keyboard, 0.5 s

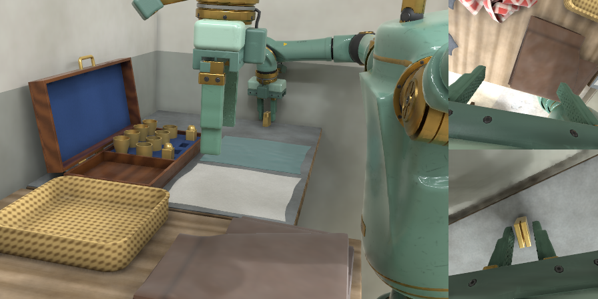R 156 379 1611, 10 98 18, 91 -1 -42, 29. L 3 152 574, 0 100 0, 14 0 99, 110. Base. Camera 411, 2 29 96, 100 -5 0

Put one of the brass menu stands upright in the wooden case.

R> f1 s1 x7
